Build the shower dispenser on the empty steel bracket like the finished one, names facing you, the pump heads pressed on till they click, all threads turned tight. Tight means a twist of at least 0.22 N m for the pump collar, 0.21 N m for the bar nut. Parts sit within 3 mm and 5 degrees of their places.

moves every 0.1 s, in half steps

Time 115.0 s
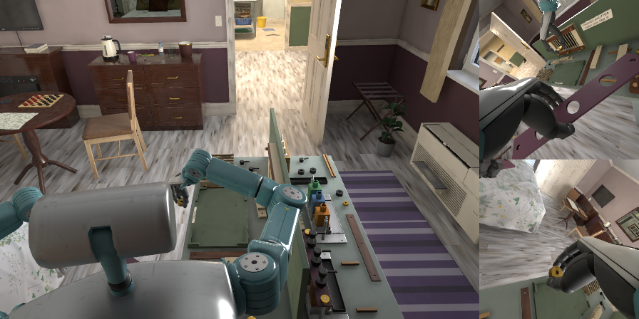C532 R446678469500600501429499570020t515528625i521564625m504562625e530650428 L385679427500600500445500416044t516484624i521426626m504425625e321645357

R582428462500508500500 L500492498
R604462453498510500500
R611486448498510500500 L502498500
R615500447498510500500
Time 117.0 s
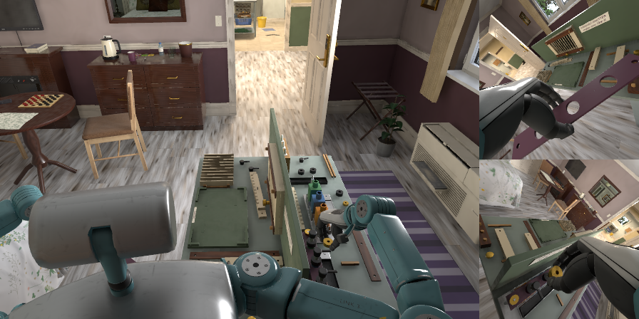C532 R558675416499600500456499590020t515528625i521564625m504562625e573638324 L385678427500600500444500417044t514484624i521426626m503425625e321644357

R520616491500502498500
R505608497
R498588500e501524504
R498560502
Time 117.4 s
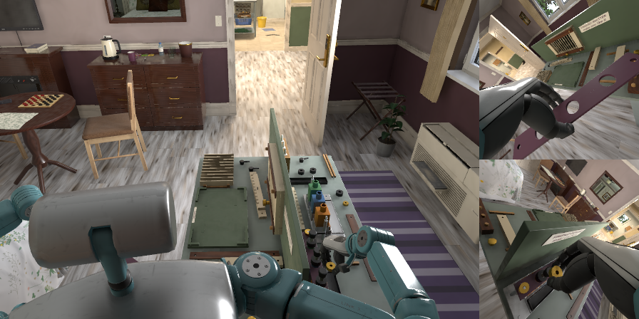C532 R563700414499600500457499590020t515528625i521564625m504562625e572643323 L385678427500600500444500417044t515484625i521426626m503425625e321644357

R500536500
R500518500
R500510500
hold
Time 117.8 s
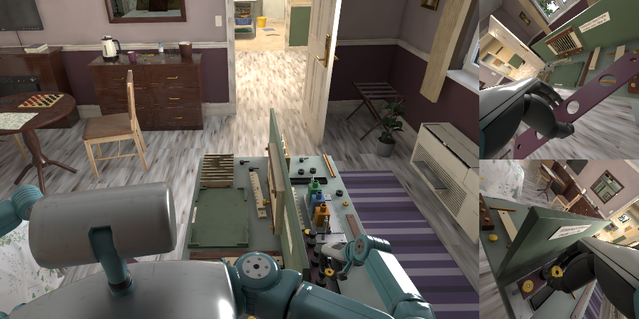C532 R563706414500600500457499590020t515528625i521564625m504562625e573644323 L385678427500600500444500417044t515484625i521426626m503425625e321644357

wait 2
Lt500490499
hold
B498498501
B496495504
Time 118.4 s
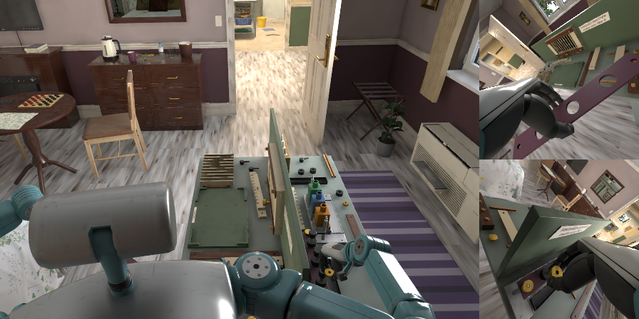C532 R563706414500600500457500590020t515528625i521564625m504562625e573645323 L385678427500600500444500417044t515484625i521426626m503425625e321644357

Rt499510497 B493492507
B490490509
B487487511
B485483514
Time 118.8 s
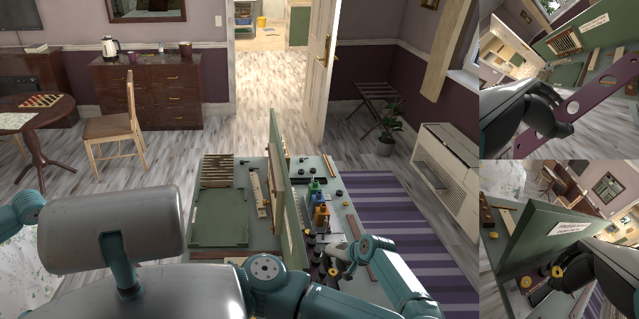C532 R565706414500600500455500589020t514528624i521564625m504563625e578644324 L387678423500600500446500416044t515484625i521426626m503425625e326644351

B482480517
B480477519
B477475522
B475472524
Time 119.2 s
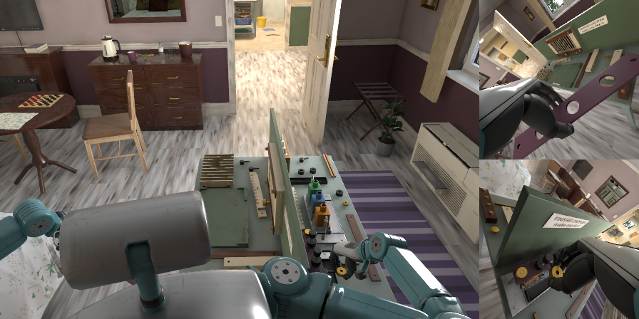C532 R573706415500600500449500586020t514528624i521564625m504563625e590644326 L395678413500600500451500413044t515484625i521426626m503425625e337644338

B472469526
B470467528
B468464531
B466461533
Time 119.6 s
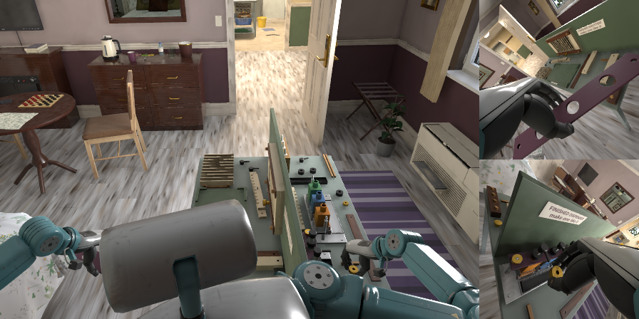C532 R583706417500600500442500582020t514528624i521564625m504563625e608644329 L405678399500600500459500409044t515484625i521426626m503425625e354644320

B464459534
Rt501509498 B462458536
B461456538
B459453540
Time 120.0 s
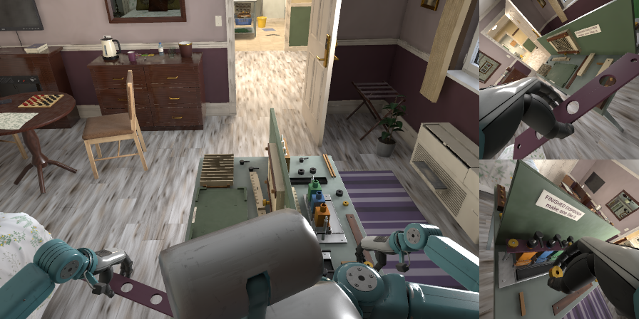C532 R595706421500600500433500575020t514528624i521564625m504563625e630644337 L421678383500600500469500405044t515484625i521426626m503425625e379644299

B458451541
B456450542
B455449543
B454447544
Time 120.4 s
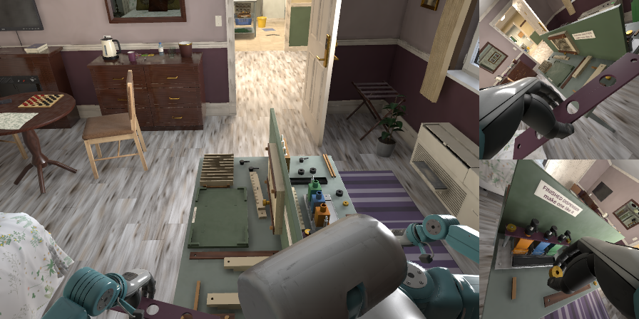C532 R608706426500600500425500567020t514528624i521564625m504563625e655644348 L439678370500600500480500402044t515484625i521426626m503425625e410644278

B453446545
B453445546
B452445546
B452444547
